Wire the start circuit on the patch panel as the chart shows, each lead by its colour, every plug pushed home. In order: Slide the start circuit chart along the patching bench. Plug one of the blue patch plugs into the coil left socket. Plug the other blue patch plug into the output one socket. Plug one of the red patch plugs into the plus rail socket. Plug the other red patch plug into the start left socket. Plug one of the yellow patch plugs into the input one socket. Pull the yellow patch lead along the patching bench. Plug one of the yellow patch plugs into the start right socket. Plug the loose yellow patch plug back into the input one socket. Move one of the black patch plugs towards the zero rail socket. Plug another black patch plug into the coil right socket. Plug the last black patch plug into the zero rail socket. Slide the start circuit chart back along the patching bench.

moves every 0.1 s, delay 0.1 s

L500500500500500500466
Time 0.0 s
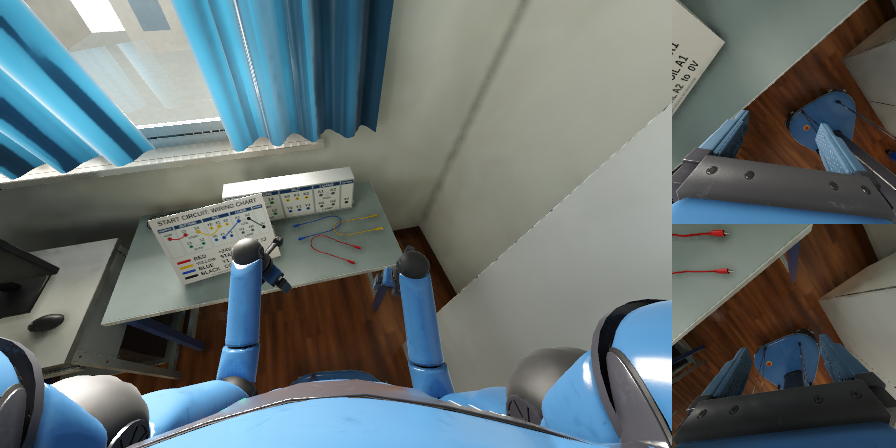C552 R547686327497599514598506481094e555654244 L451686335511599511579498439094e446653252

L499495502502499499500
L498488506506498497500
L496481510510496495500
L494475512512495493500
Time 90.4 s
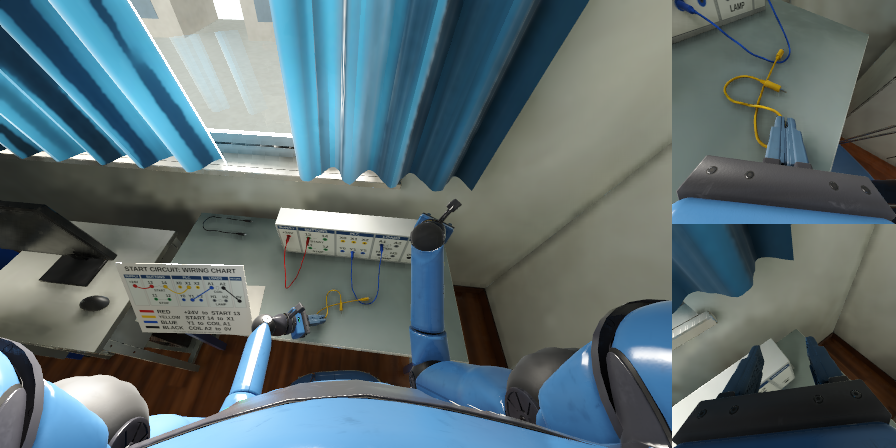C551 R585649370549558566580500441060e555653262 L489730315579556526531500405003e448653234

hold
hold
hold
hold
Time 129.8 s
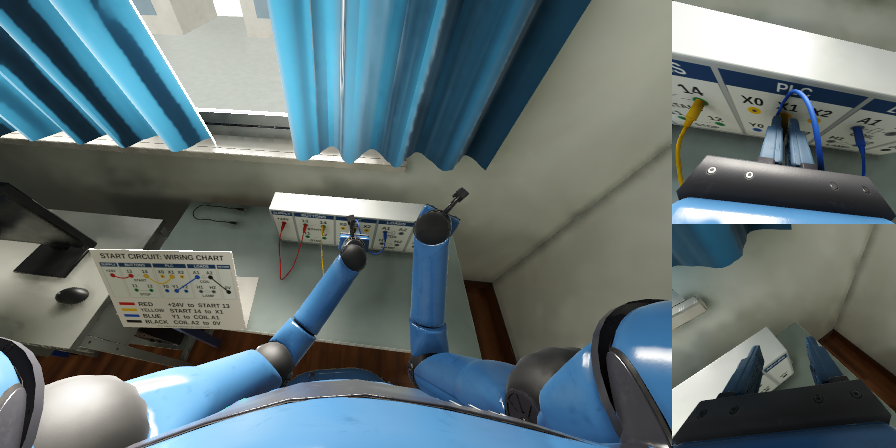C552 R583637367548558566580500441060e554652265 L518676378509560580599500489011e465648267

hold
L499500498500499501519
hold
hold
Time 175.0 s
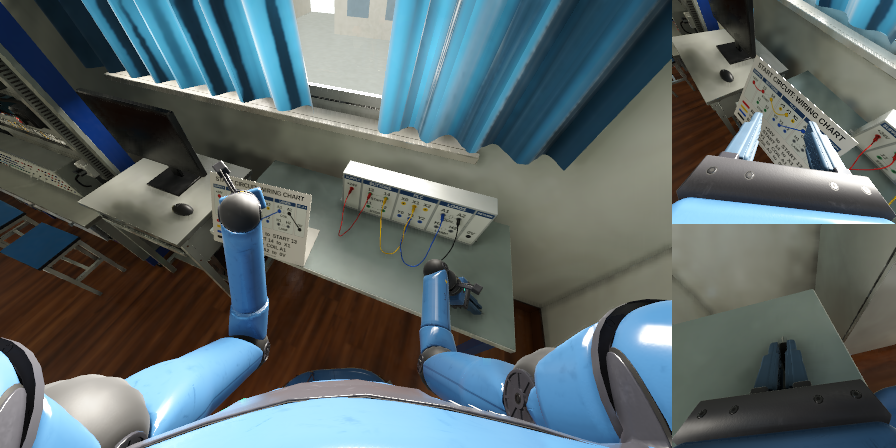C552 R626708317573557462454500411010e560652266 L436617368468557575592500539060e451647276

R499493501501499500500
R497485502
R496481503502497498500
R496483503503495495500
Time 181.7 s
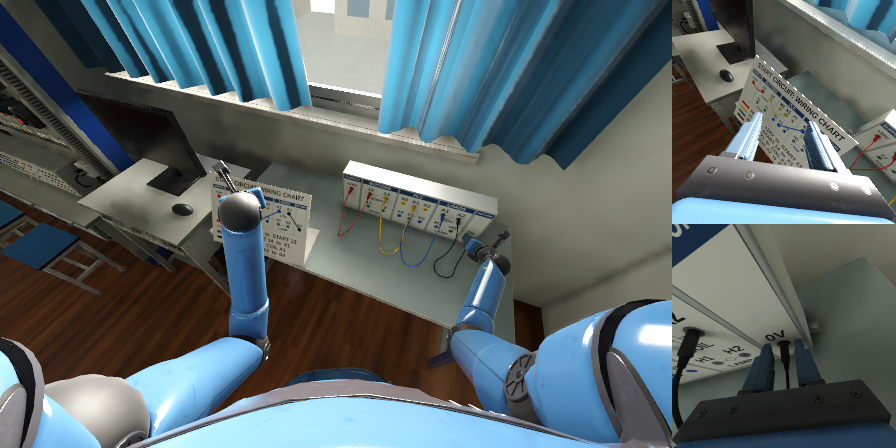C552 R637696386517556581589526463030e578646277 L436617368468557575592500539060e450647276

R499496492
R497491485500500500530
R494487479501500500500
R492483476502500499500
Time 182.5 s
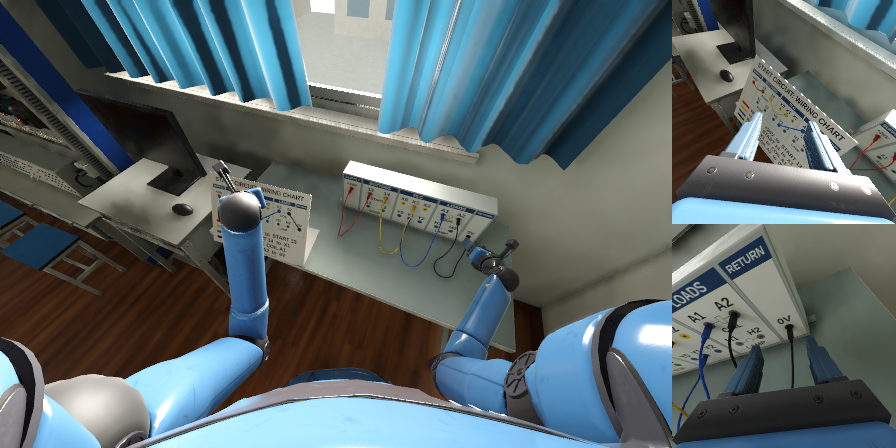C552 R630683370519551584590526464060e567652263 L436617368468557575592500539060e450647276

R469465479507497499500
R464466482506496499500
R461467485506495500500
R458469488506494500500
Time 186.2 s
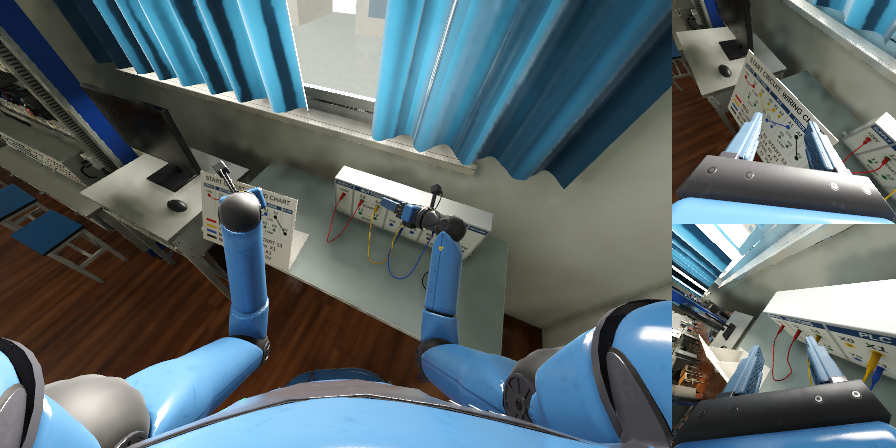C552 R547645389449538577582547531060e561651271 L437617368468557575592499539060e452647277

hold
hold
hold
hold
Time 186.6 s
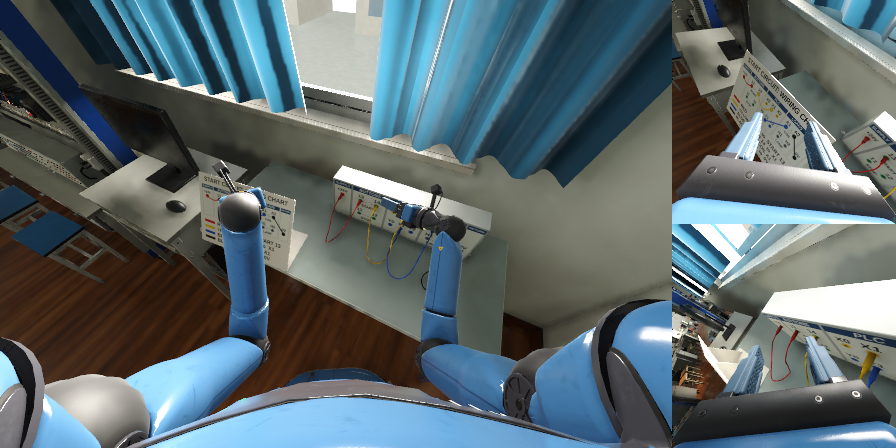C552 R546646389449538577582548531060e558651270 L436617368468557575592500539060e449647275

hold
R485501500500495500500
R469503501501490501500
R457503500501486501500
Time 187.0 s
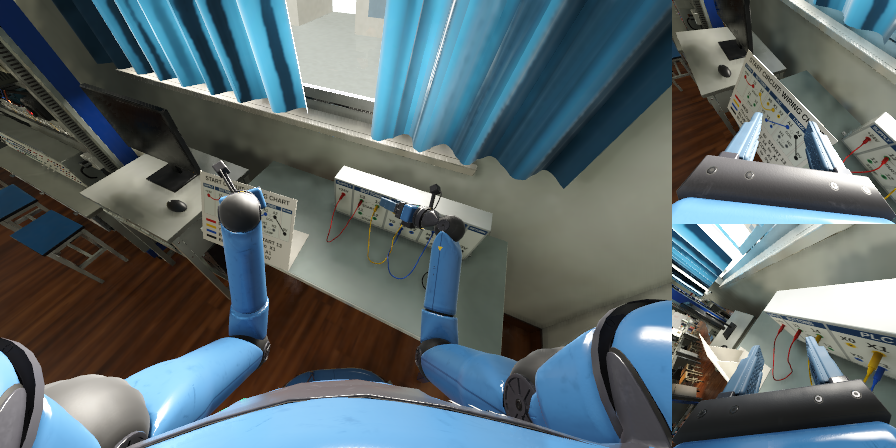C552 R542646389445538574580548536060e559650272 L436617368468557575592500539060e450647276

R448503499501484501500
R443502498501482502500
R443503497501482502500
R444503498501482502500
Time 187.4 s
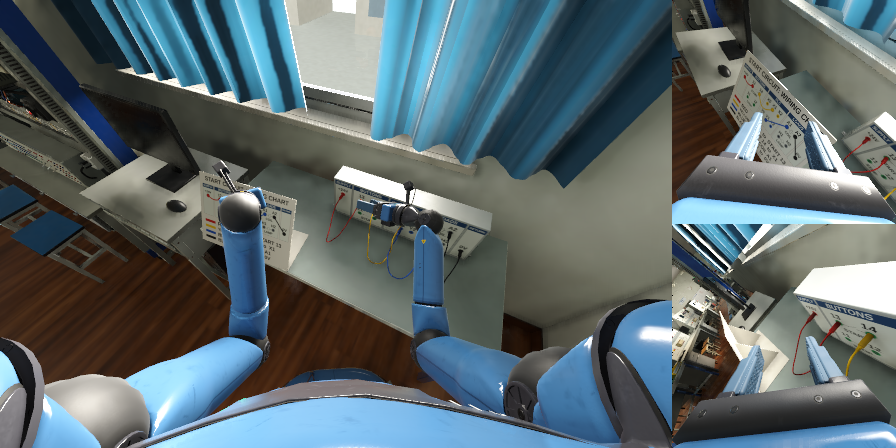C552 R522647388430536561570549552060e557649276 L436617368468557575592500539060e450647276

R445503498501482502500
R444503498501482502500
R444503497501482502500
R446503497501483502500
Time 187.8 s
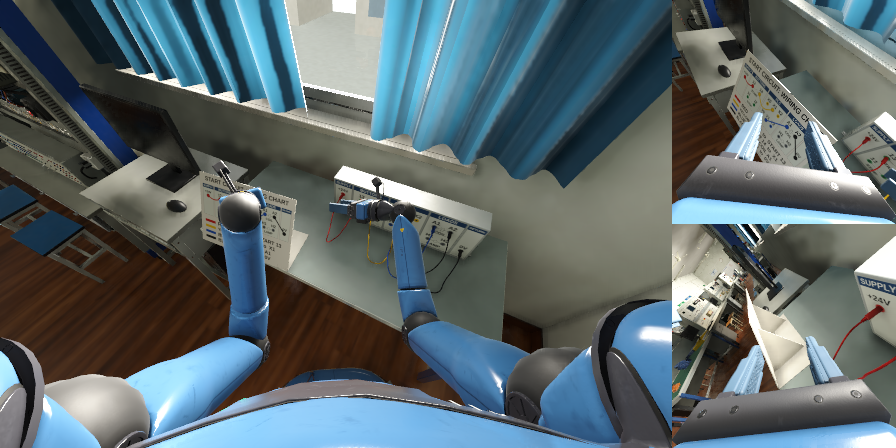C552 R497649388415533541552549570060e552646286 L436617368468557575592500539060e450647276

R451503498500485502500
R460503499500489501500
R469503499500492501500
R480502500
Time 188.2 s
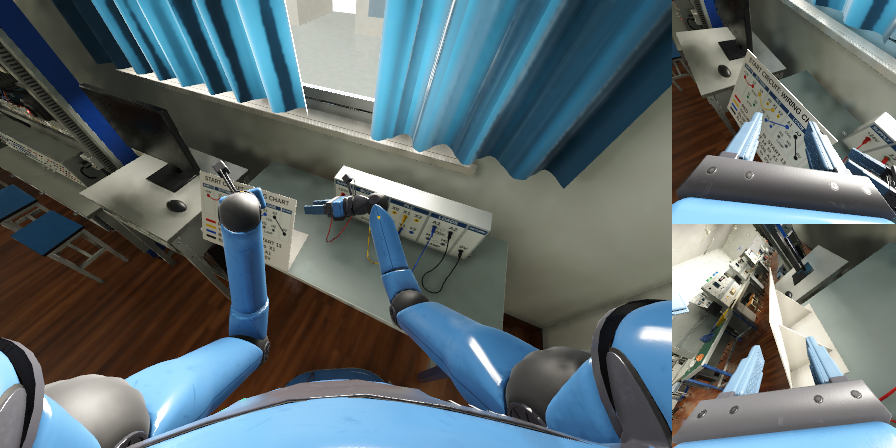C552 R476650387407530521534550580060e545639296 L436617368468557575592500539060e450647276

R490502501500499500500
R496501500
hold
hold
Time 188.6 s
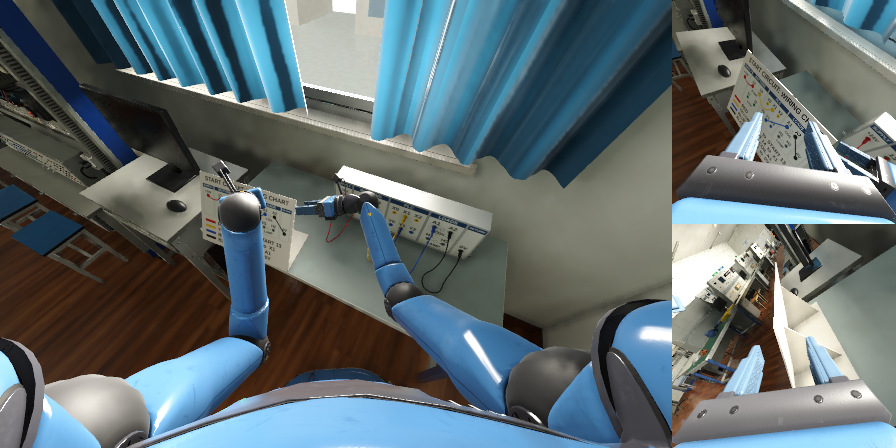C552 R470651387406529517531550581060e543637299 L436617368468557575592500539060e450647276

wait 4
R501499500
hold
hold
R500500500
hold
R499500500500500500480
R494502501
R488504502
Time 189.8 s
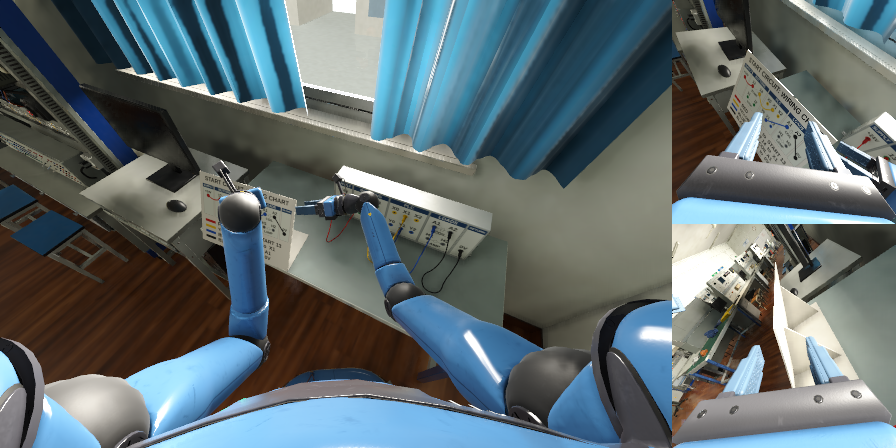C552 R470651387406530517531550581060e543637299 L436617368468557575592500539060e450647276

R483505503
R480506503
R481506503
R484505503
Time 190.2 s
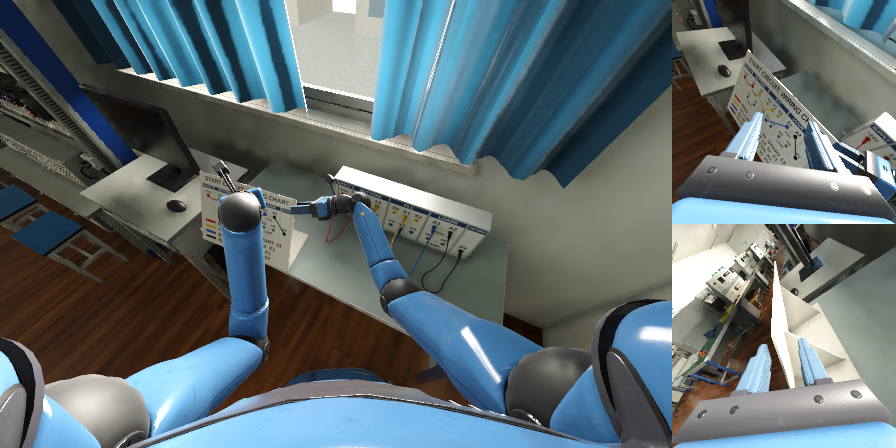C552 R463654388406529517531550581040e540635301 L436617368468557575592500539060e450647276

R489503502
R493502501
hold
hold
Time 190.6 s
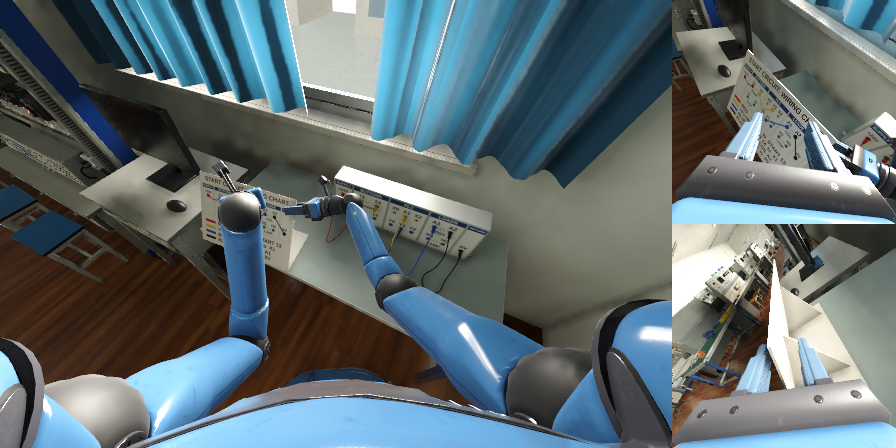C552 R458655389406529517531550581040e537633303 L436617368468557575592500539060e450647276

R500500499500500500460
hold
hold
hold
hold
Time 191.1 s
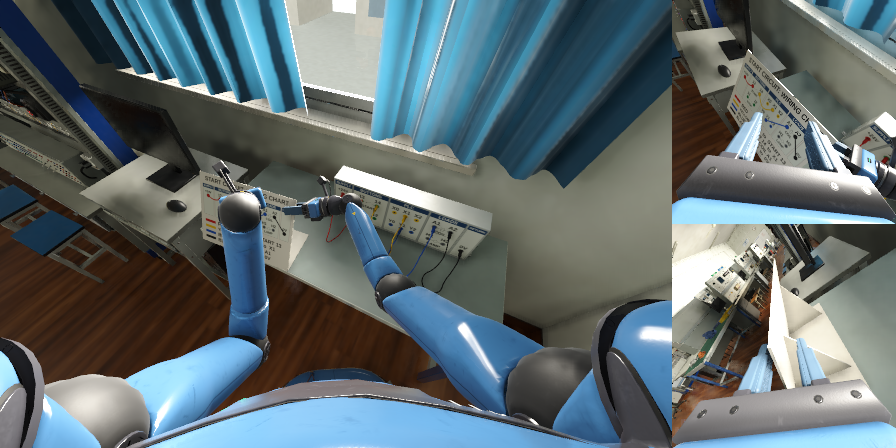C552 R457655389406529517531550581028e537633303 L436617368468557575592500539060e450647276

hold
hold
hold
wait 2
R509501498
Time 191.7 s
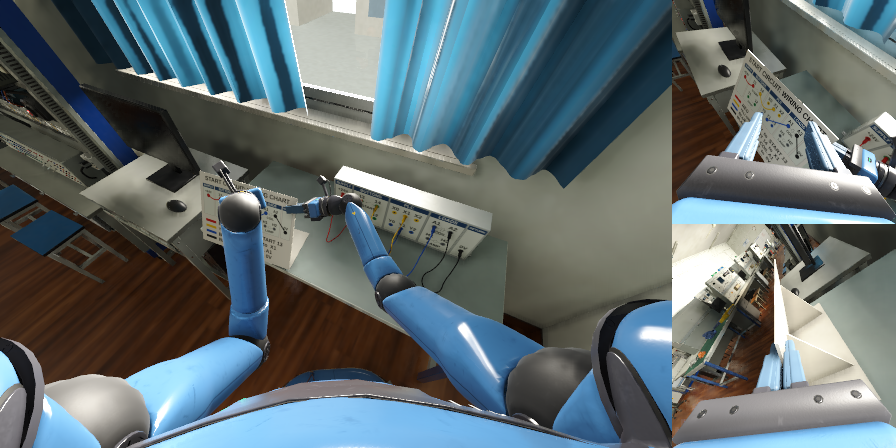C552 R457655389406529517531550581007e537633303 L436617368468557575592500539060e450647276

R517501495
R522501492
R524501490
R526501486
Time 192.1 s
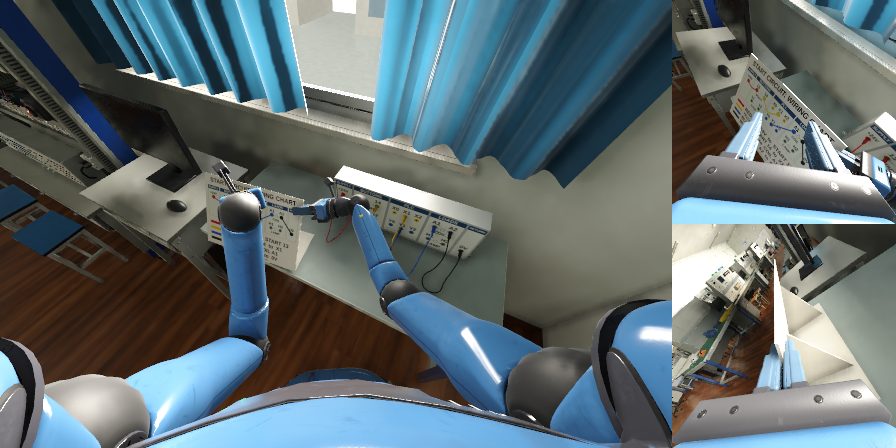C552 R465655387406530517531550581007e540636300 L436617368468557575592500539060e450647276

R527501483
R527501481500499500500
R528501481
R528501483
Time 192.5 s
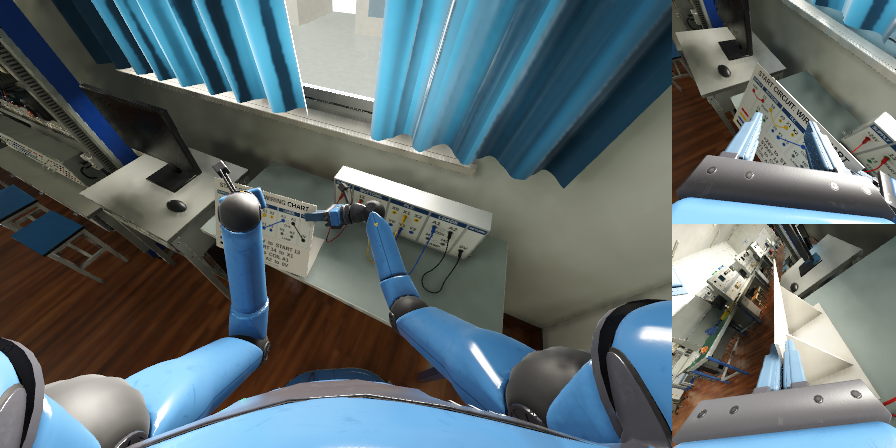C552 R476655379406530517530550581007e546642292 L436617368468557575592500539060e450647276

R529501487
R530501492
R531501496
R531501502
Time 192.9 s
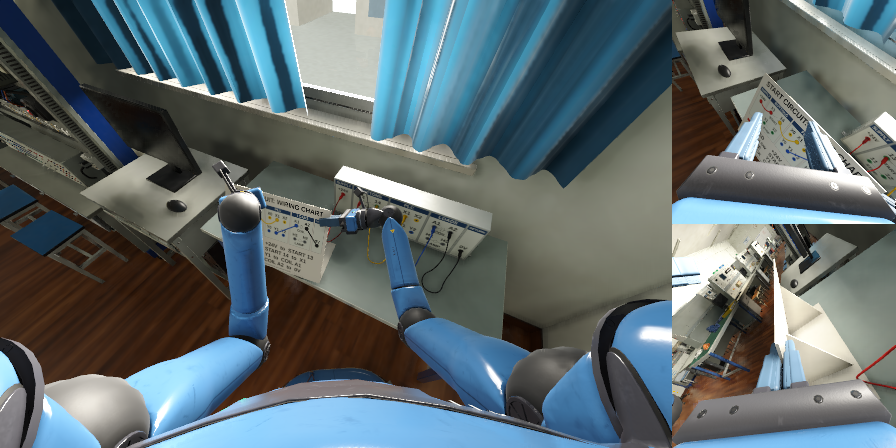C552 R489655375406530516530550581007e551645286 L436617368468557575592500539060e450647276

R531501508500500500500
R530501513
R530501516500500500500
R529501518
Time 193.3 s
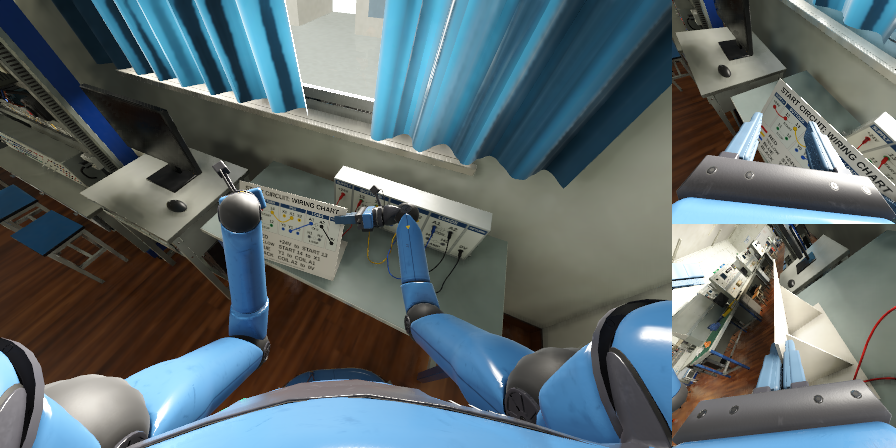C552 R502655379406530516529550581007e555644289 L436617368468557575592500539060e450647276

R528501520
R525501520
R522501518
R518501515
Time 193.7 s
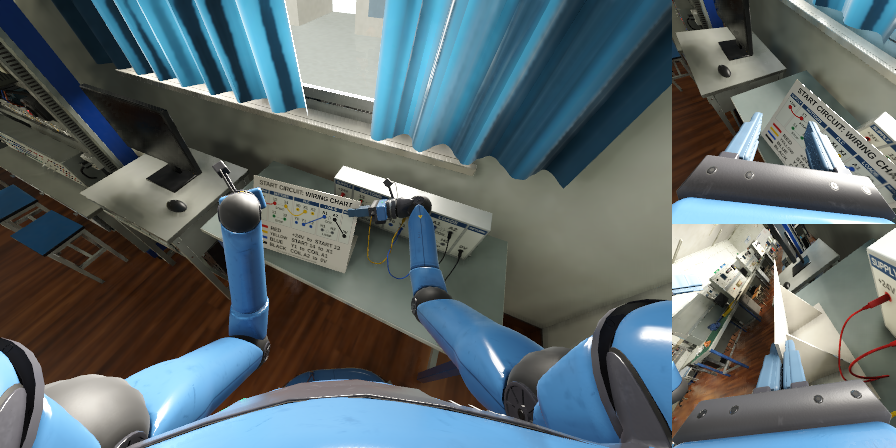C552 R513655387406530515529550582007e559639297 L436617368468557575592500539060e450647276

R514501512
R510501509
R507501506
hold
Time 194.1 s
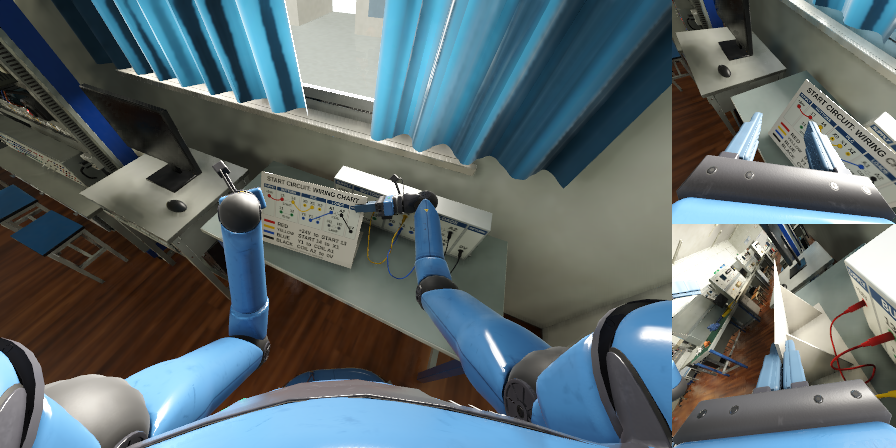C552 R519655391406530515529550582007e562635303 L436617368468557575592500539060e450647276

hold
hold
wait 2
R500501501500500500523
hold
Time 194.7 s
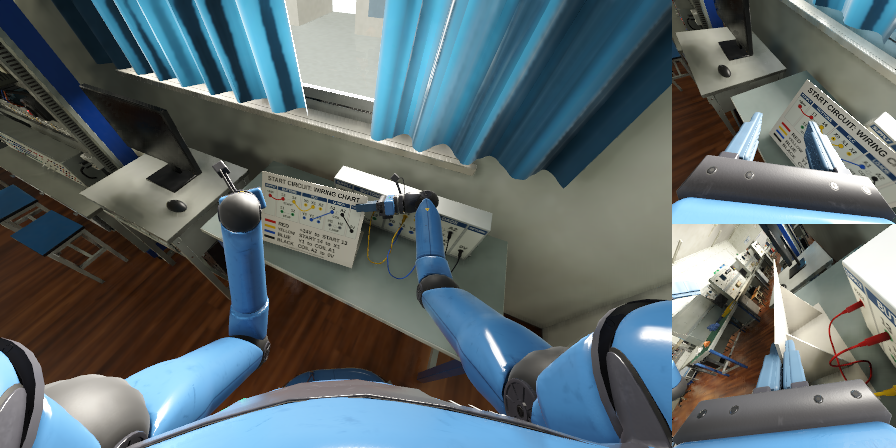C552 R519655391406530515529550581007e563635303 L436617368468557575592500539060e450647276

hold
hold
hold
R500499500
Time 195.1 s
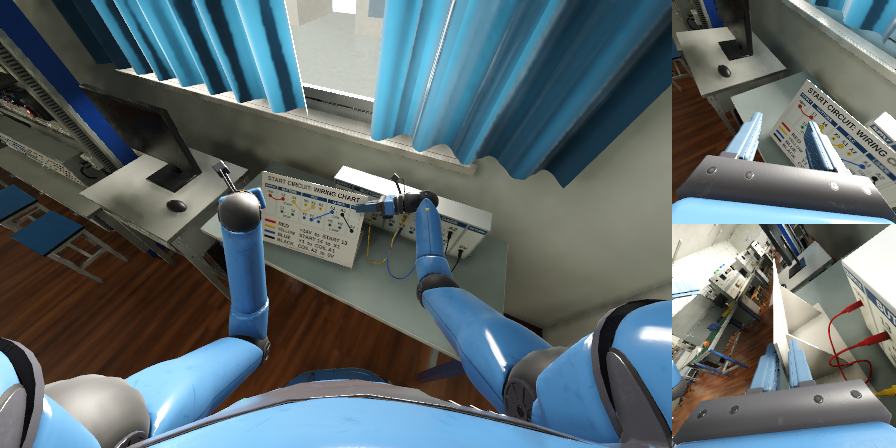C552 R519656391406530515529550581024e563635304 L436617368468557575592500539060e450647276

hold
R506497498
R514495497501500500530
R522492497
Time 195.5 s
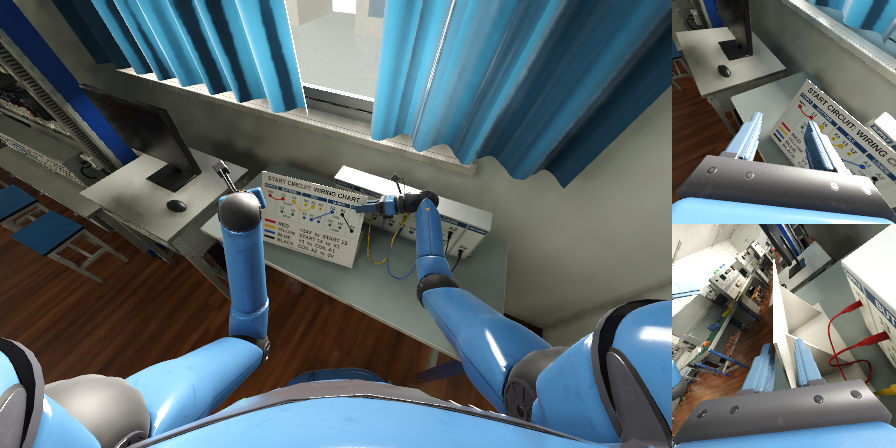C552 R520655391406530515529550581030e563635303 L436617368468557575592500539060e450647276

R527490496
R530486495
R531481495
R529478495
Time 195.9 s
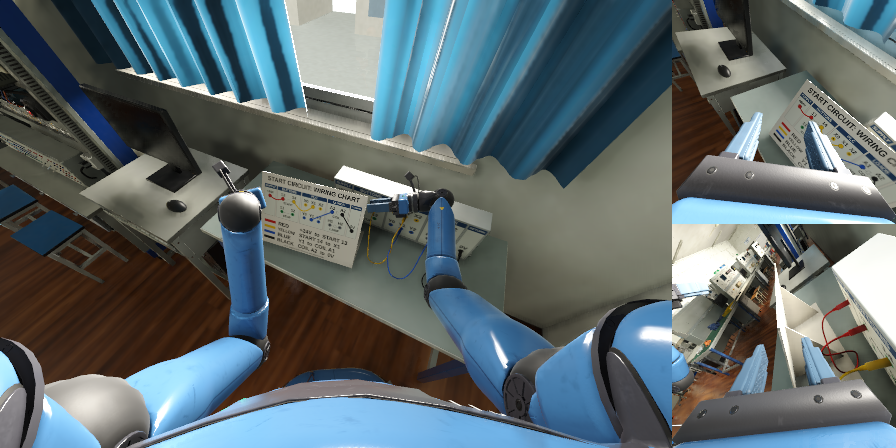C552 R531651389406530516529549582056e568634303 L436617368468557575592500539060e450647276

R525478495
R519483496
R512488497
R506493499
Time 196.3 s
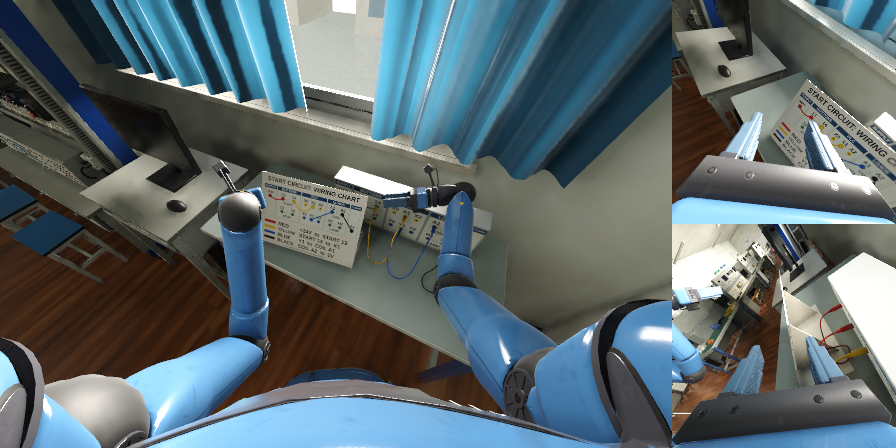C552 R543642388406530516529549582060e573633303 L436617368468557575592500539060e450647276

hold
hold
hold
hold
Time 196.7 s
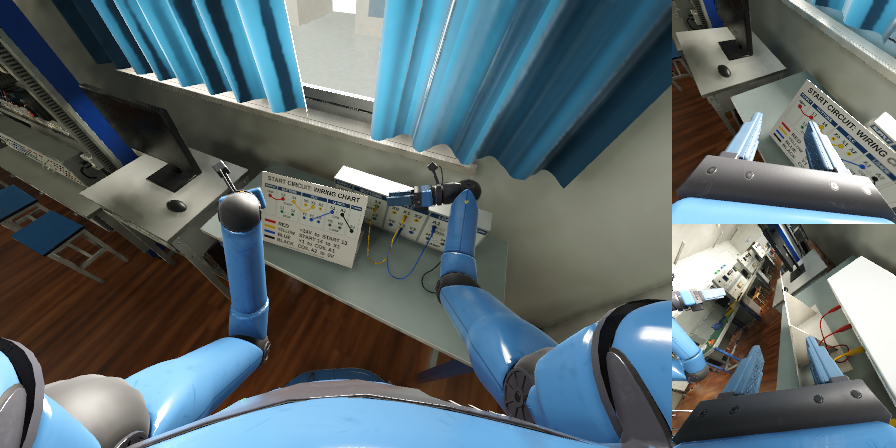C552 R544640387406530516529549582060e573633303 L436617368468557575592500539060e450647276

R500500499
hold
hold
hold
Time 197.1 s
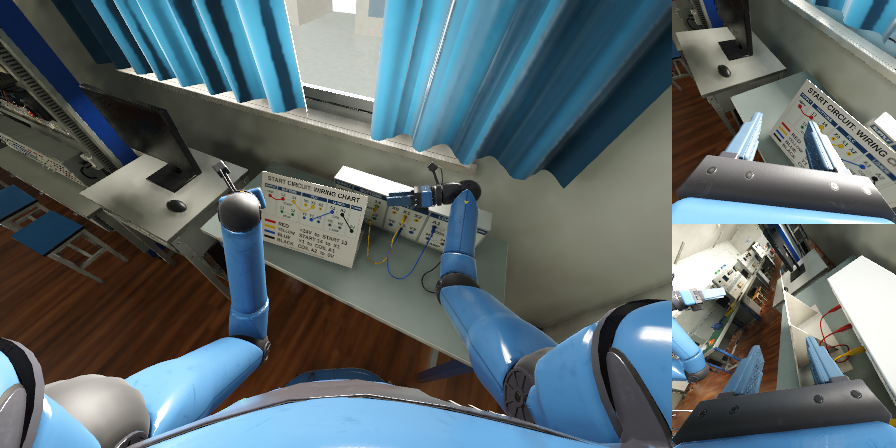C552 R544640387406530516529550582060e573633303 L436617368468557575592500539060e450647276

hold
hold
hold
hold
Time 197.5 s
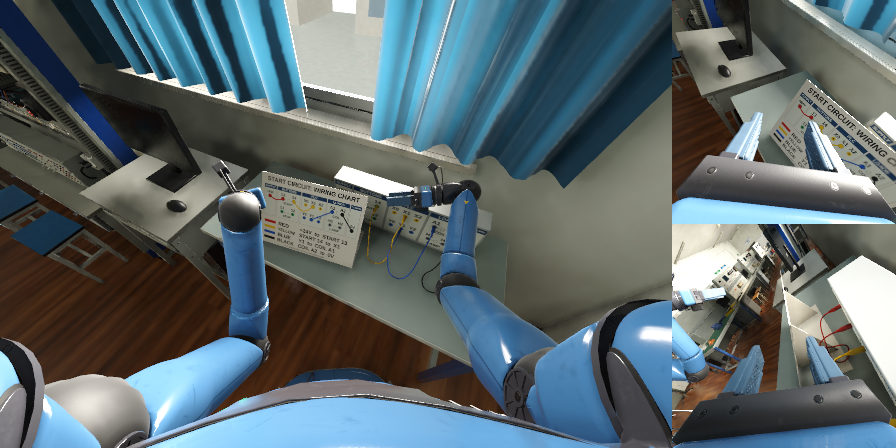C552 R544640387406530516529550582060e573633303 L436617368468557575592500539060e450647276

done
